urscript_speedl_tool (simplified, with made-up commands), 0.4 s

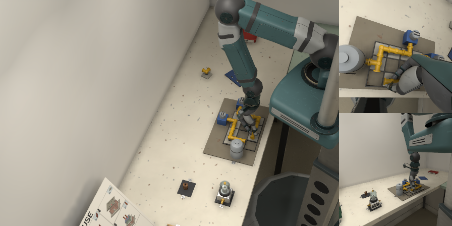R 207 1479 1094, 36 80 -48, -48 60 64, 5, tips 15 32 125, 15 60 126, 6 45 64. Base. Camera 2315, -7 77 64, 100 9 0

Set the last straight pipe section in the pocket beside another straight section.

speedl(in_tool([0.000, 0.001, 0.002, 0.00, 0.00, 0.00]), a=5)
rq_move(247)
set_thumb([-0.002, -0.015, 0.004])
set_index([-0.003, 0.019, 0.005])
set_middle([0.000, 0.000, 0.000])
set_base([0.000, 0.000, 0.000])
